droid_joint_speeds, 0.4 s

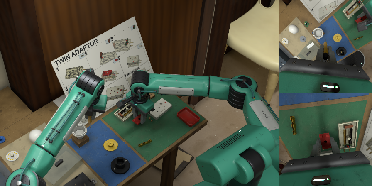R joints 86 13 -90 72 -94 88 -52, 678 -14 36, 1 -1 -100, 93 36 0, 30. L joints 89 40 -70 98 82 -102 24, 636 204 207, 21 -2 -98, -52 -85 -9, 13. Torso joints 529. Camera -382 518 1493, 60 -30 -74, -43 -90 2

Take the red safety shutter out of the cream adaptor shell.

[-0.06, 0.01, -0.03, 0.02, -0.04, -0.06, 0.01, 1.00, 0.00, 0.00, 0.00, 0.00, 0.00, 0.00, 0.00, 1.00, 0.000]
